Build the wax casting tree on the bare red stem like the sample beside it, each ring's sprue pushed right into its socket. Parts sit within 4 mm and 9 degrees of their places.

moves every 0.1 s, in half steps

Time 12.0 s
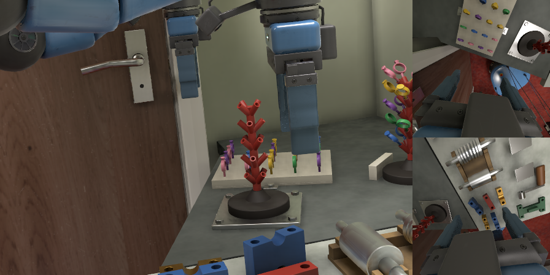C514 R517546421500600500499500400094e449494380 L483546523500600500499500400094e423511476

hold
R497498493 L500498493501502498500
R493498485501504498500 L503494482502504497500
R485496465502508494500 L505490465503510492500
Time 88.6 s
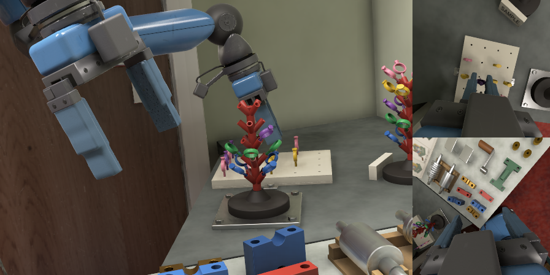C514 R476538398534594500449518416094e383516400 L519572531532595495486500401022e423510515

L504444460495476526500
L508450443494466534500
L506456428490462541500
L503460418488460545500
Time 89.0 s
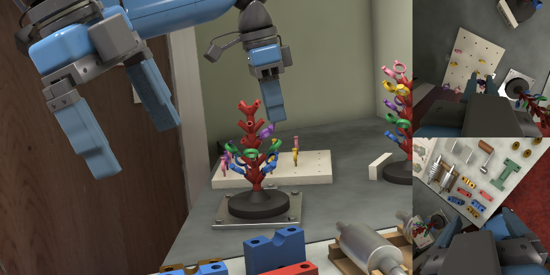C514 R476538398534594500449518416094e383516400 L520561519509599495510494401022e436505513

L499464413488460545500
L497466410489460543500
L495466409490460541500
L492472416491464537500
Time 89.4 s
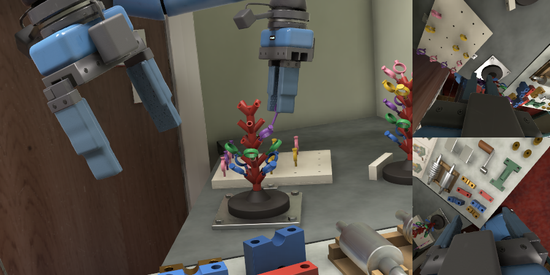C514 R476538398534594500449518416094e383516400 L520553499479597485542495409022e452493508

L491482430490472530500
L488494445494480520500
L484504461497486512500
L485510476
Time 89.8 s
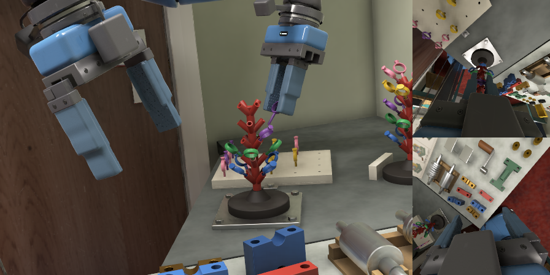C514 R476538398534594500449518416094e383516400 L517551486466591477557500418022e457488504

L488510490499498502500
L495506497
hold
L500500500
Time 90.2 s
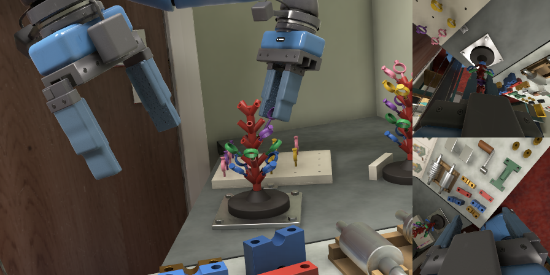C514 R476538398534594500449518416094e383516400 L515553485465591476558500418022e457489504

hold
hold
hold
L498502499
L497506498
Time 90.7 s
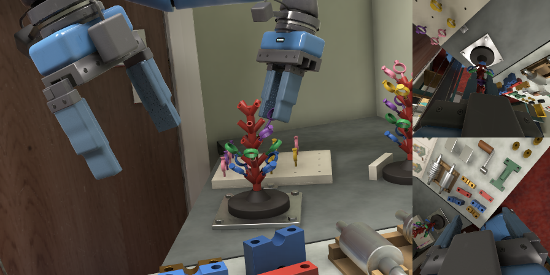C514 R476538398534594500449518416094e383516400 L515553485466591476558500418022e456489504

L493508496
L493508496
L492510495
L492510495
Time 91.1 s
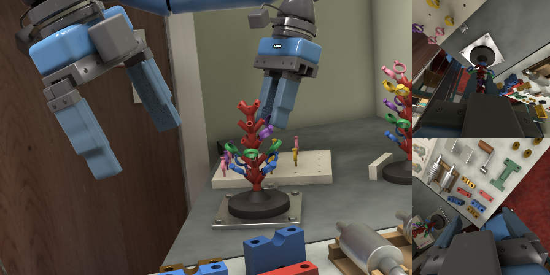C514 R476538398534594500449518416094e383516400 L514556484466591476558500418022e455490503

L492510495
L493508496
hold
hold
L498500499500500500506
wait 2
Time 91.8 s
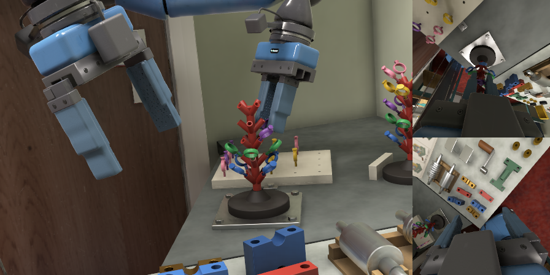C514 R476538398534594500449518416094e383516400 L513557483466591476558500418022e454491503

hold
hold
hold
hold
L502500501
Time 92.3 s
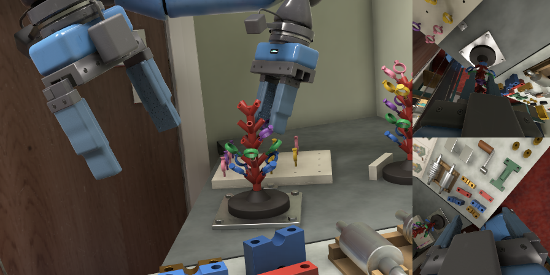C514 R476538398534594500449518416094e383516400 L512557483466591476558500418028e454492503

hold
hold
hold
L505492503
L512482510498502499500
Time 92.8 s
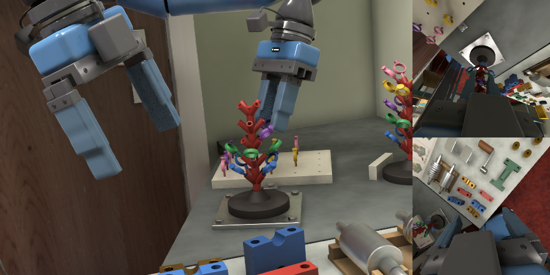C514 R476538398534594500449518416094e383516400 L514556483466591476558500418028e455491503

L522472521498504499500
L525468531499508497500
L518476542499516490500
L503492550500524486500
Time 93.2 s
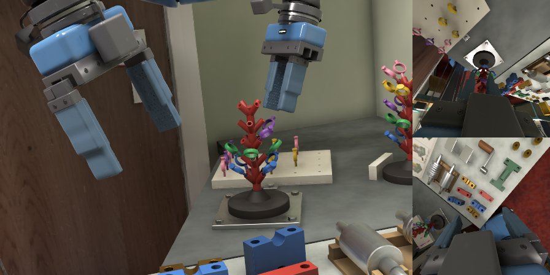C514 R476538398534594500449518416094e383516400 L518551491468592478550496413028e457488506

L486512562500532486500
L472530577503538485500
L457548584506542487500
L443558587508544488500
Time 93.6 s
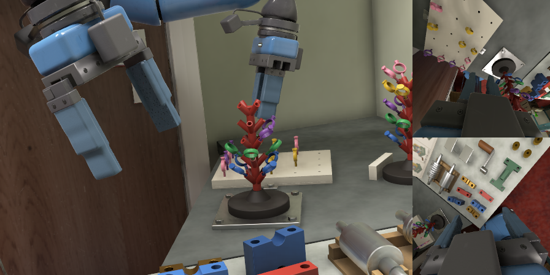C514 R476538398534594500449518416094e383516400 L511558508473596489521495402028e449496510

L437560583509544489500
L437558576509544489500
L446556561505540489500
L457552544504532491500
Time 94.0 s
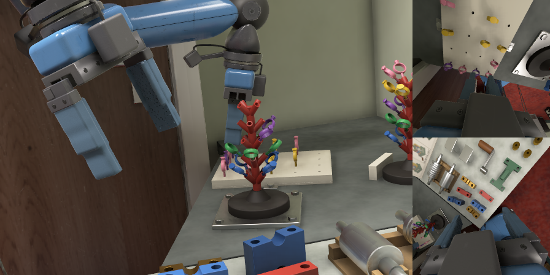C514 R476538398534594500449518416094e383516400 L498571524480598501490499401028e432506513

L472550525503520492500
L488546511500510496500
L496534502
L500522500
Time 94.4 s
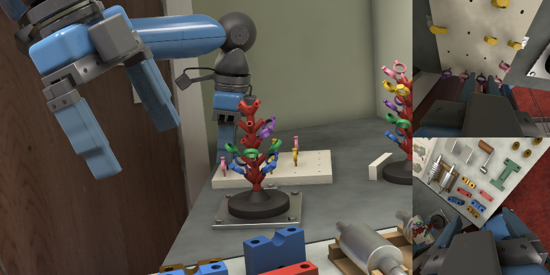C514 R476538398534594500449518416094e383516400 L495580526483598502483499401028e428509513

L500510500
hold
hold
L500500500500500500493
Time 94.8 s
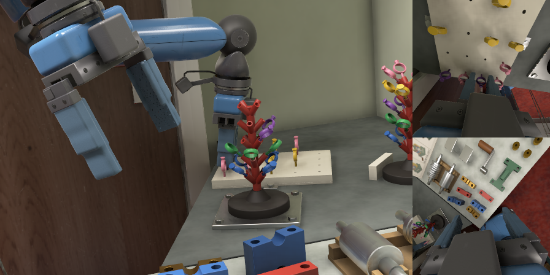C514 R476538398534594500449518416094e383516400 L495581526483598502483500401028e428509513

hold
hold
hold
hold
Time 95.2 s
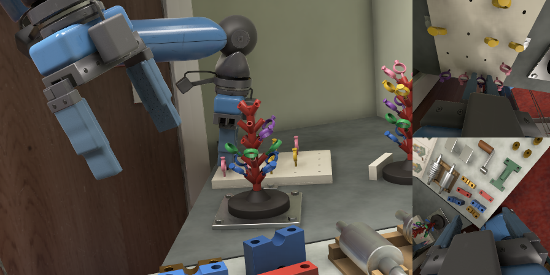C514 R476538398534594500449518416094e383516400 L495581526483598503483500401022e428508513

hold
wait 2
L500488500
L501474498
L502458497501498498500
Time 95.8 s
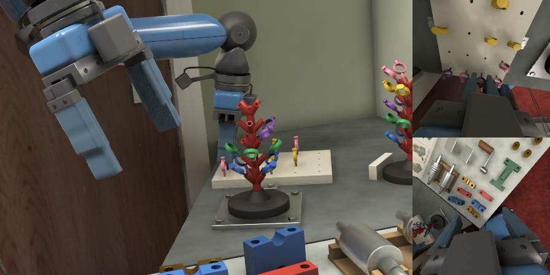C514 R476538398534594500449518416094e383516400 L496578526483598502483500401022e427509513

L504446491502496494500
L511450476504490486500
L514460459506482480500
L511464438508472472500
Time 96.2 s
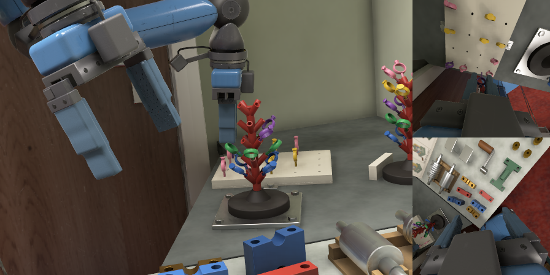C514 R476538398534594500449518416094e383516400 L498568521492600505491504400022e423511511

L504464417510466466500
L491458404510466466500
L480450399509468468500
L473446399508470469500
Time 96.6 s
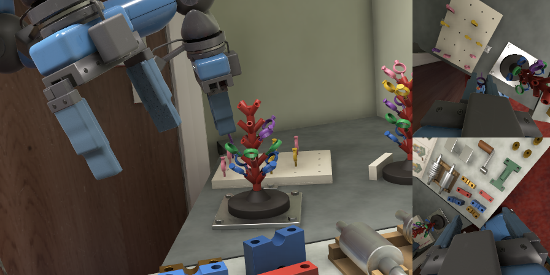C514 R476538398534594500449518416094e383516400 L496558501516598514518511402022e409514505

L471448401507470471500
L483458405506468468500
L494470413506468466500
L506486428505472467500
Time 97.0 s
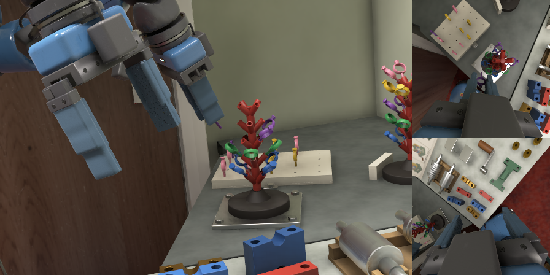C514 R476538398534594500449518416094e383516400 L492549480535590525543508410022e403515502

L518502447502476471500
L522512469501480477500
L523518486501488484500
L517518499500494493500
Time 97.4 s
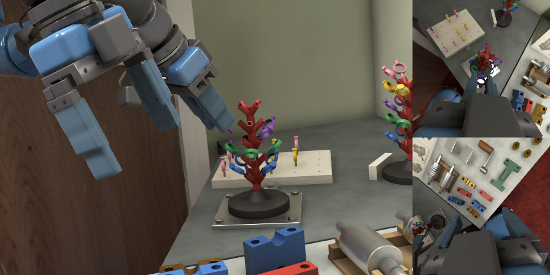C514 R476538398534594500449518416094e383516400 L496551472547582533557500418022e405515499

L511514505
L507508504500500500500
hold
hold
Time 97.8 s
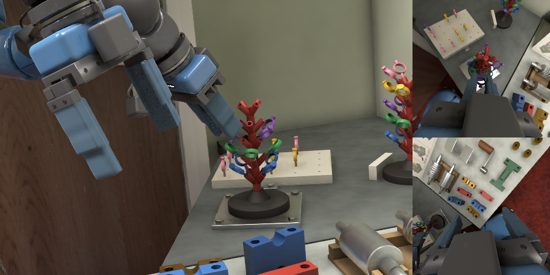C514 R476538398534594500449518416094e383516400 L498553472547582533558500418022e405515498

hold
hold
L501502503
L504504505
L507506504
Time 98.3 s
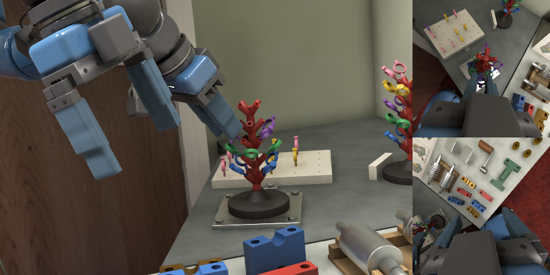C514 R476538398534594500449518416094e383516400 L498553473547582533558500418022e405515499

L507508504
L506510506
L507510507
L507510504
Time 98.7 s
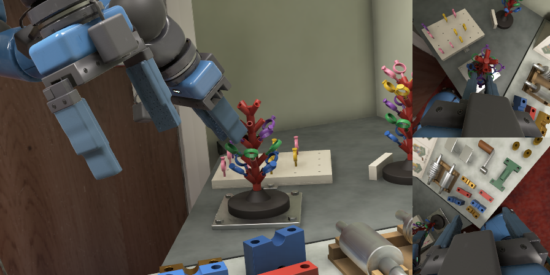C514 R476538398534594500449518416094e383516400 L500555474547582533558500418022e406515499

L505508503
hold
hold
L500500500500500500506
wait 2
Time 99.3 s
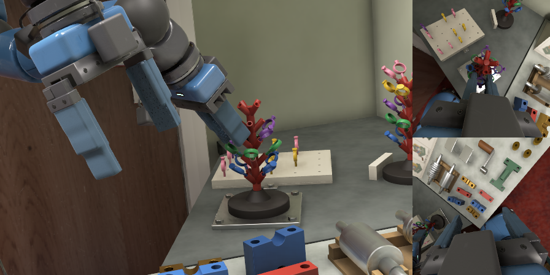C514 R476538398534594500449518416094e383516400 L501556475547582533558500418022e406514499

hold
hold
hold
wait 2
L493490496
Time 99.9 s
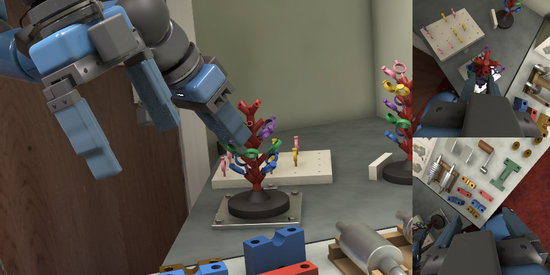C514 R476538398534594500449518416094e383516400 L501556475547582533558500418028e406514499

L485480490
L476472489500504504500
L472466496499510509500
L470470514496518517500
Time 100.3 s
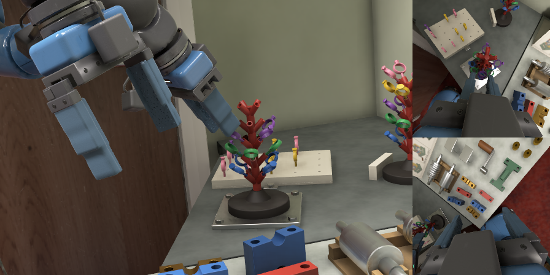C514 R476538398534594500449518416094e383516400 L496551473545584531555501416028e404515499

L474482536494524524500
L481498562494530532500
L488514585495532537500
L496530605496530536500
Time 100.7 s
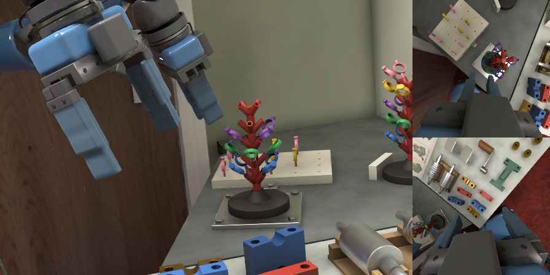C514 R476538398534594500449518416094e383516400 L491550486530594519534508406028e402515504

L505540613495528533500
L510544616497524531500
L513542616497522527500
L518538616497522527500
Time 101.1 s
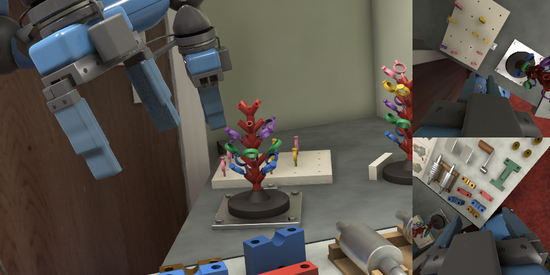C514 R476538398534594500449518416094e383516400 L493559511510599511513510401028e409514507

L519536617495522526500
L519534615494524524500
L515534605493526526500
L512536584493524522500
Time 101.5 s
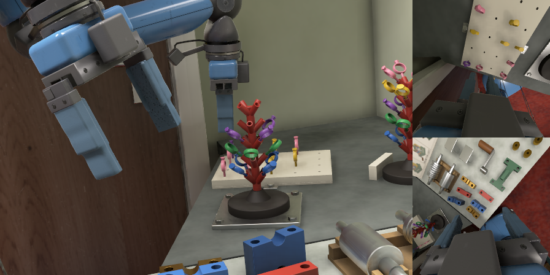C514 R476538398534594500449518416094e383516400 L497567536491600505493504400028e424510515

L509542560494520517500
L504548534498512511500
L503548514500506504500
L500538504
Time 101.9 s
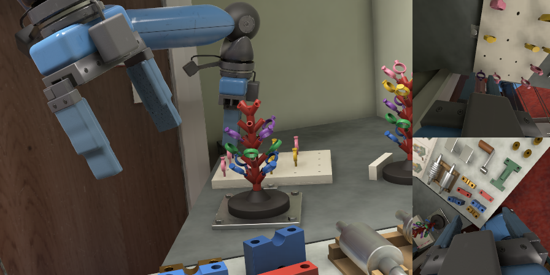C514 R476538399534594500449518416094e383516400 L499578545482598502483499401028e434505521

L500522500
L500510500
L500504500
hold
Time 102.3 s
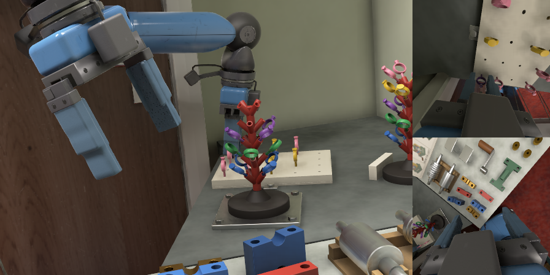C514 R476538398534594500449518416094e383516400 L499581545483598503483500401028e434505521

hold
L500498500500500500493
hold
hold
hold
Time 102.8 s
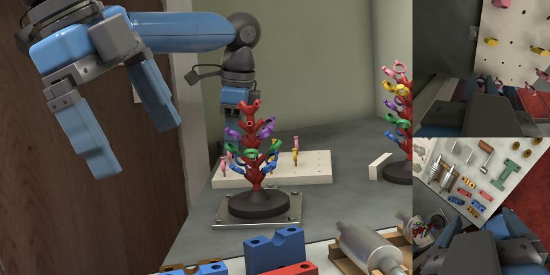C514 R476538398534594500449518416094e383516400 L499581545483598503483500401022e434505521

hold
hold
L500488500
L501476498
L502462494498504496500
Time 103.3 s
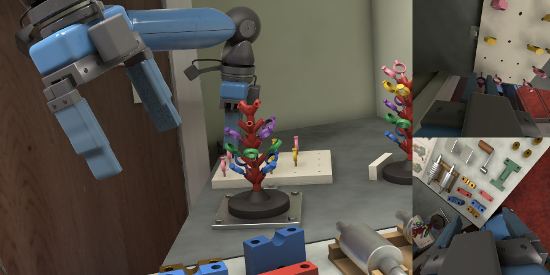C514 R476538398534594500449518416094e383516400 L499577545483599502482500402022e434505521

L506450487497510491500
L511444472493518481500
L514446452487528472500
L512450429481536466500
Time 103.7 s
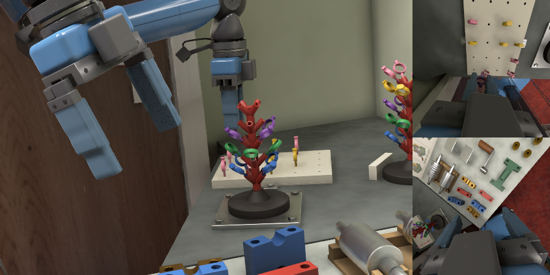C514 R476538398534594500449518416094e383516400 L501565537500600496466497406022e426509518

L509454408478540464500
L500460390477540466500
L493462379474540467500
L488464378474538467500
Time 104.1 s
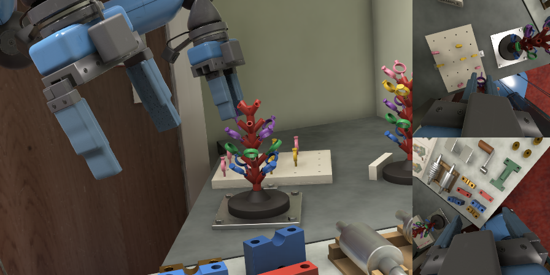C514 R476538398534594500449518416094e383516400 L501556512521595476438494422022e413514512

L487466384477536469500
L489472403480534473500
L496478421482528476500
L501490439486520481500
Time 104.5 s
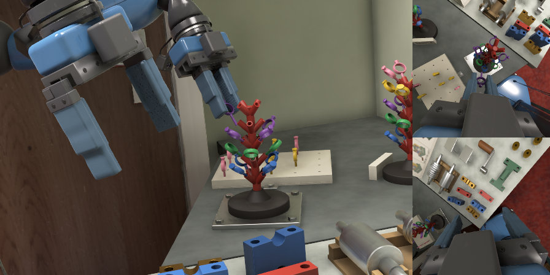C514 R476538398534594500449518416094e383516400 L499551493531585457421498439022e403515509

L505502456492514487500
L507508474
L507510485497502498500
L504506493
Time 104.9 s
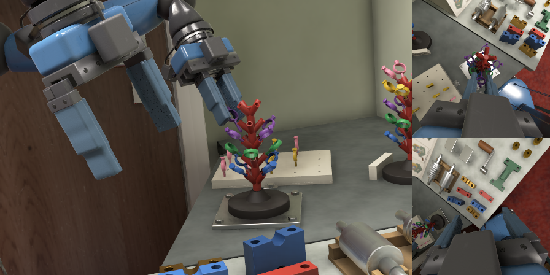C514 R476538398534594500449518416094e383516400 L500552487533582453418500443022e402516509

hold
hold
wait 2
L501502498
L502506497
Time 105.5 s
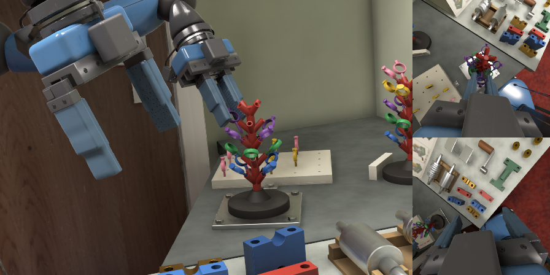C514 R476538398534594500449518416094e383516400 L501553487533582453418500443022e402515509

L503508495
L504508493
L505510492
L505512492
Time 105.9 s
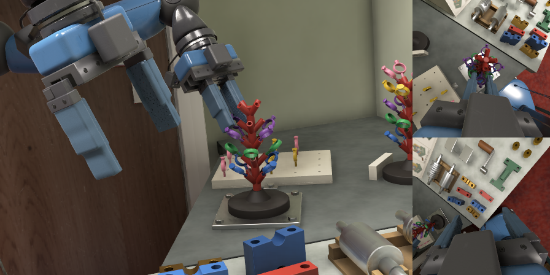C514 R476538398534594500449518416094e383516400 L502555485533582453418500443022e403515509

L504510493
L503506495
L502504497
hold
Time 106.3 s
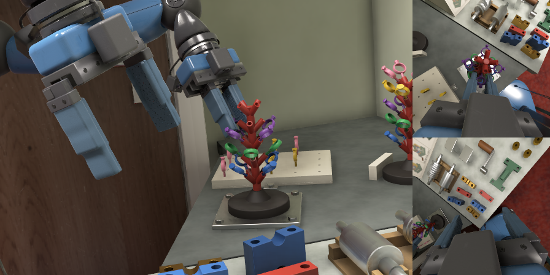C514 R476538398534594500449518416094e383516400 L502556484533582453418500443022e403515508

hold
hold
hold
L500500500502500501506
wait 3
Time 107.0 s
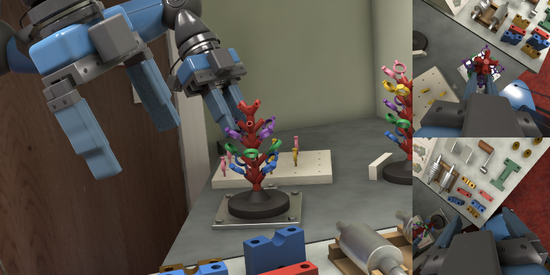C514 R476538398534594500449518416094e383516400 L502556484532582453418500443022e404515508

hold
hold
hold
hold
L496490507
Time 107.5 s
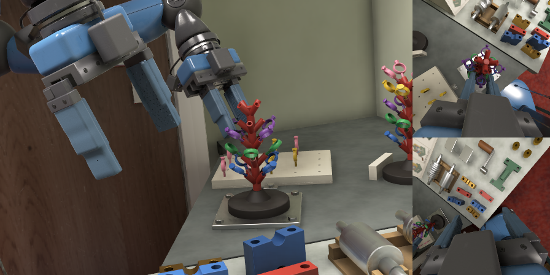C514 R476538398534594500449518416094e383516400 L502556484532582453418500443028e404515508

L489480517498498499500
L488472530498494499500
L491470540500488500500
L506482549498478499500
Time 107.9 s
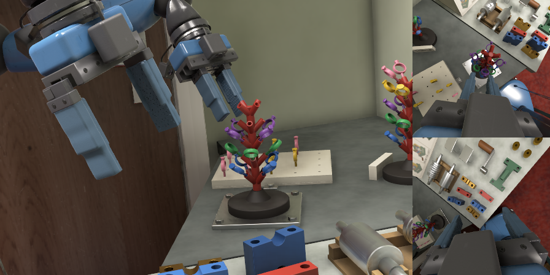C514 R476538398534594500449518416094e383516400 L500550492536582455422500437028e401516509

L525502557496468500500
L548528562498458499500
L568552568499452497500
L580566571499448497500
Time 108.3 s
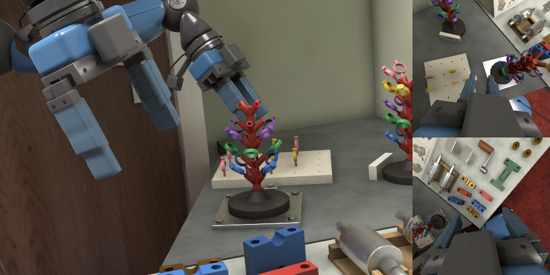C514 R476538398534594500449518416094e383516400 L512558506550580468447499415028e403515510

L581572569502448497500
L571568563502454497500
L559560552500460496500
L538552537499470497500
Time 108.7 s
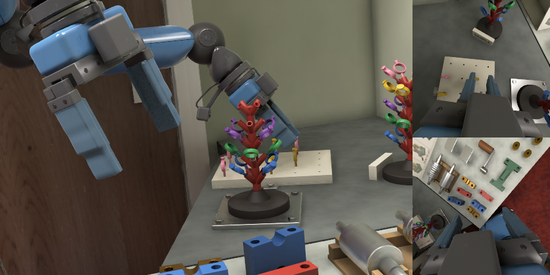C514 R476538398534594500449518416094e383516400 L527573519559579486477499403028e414513512

L522546521501482498500
L511534509501492498500
L503522502
L498510499
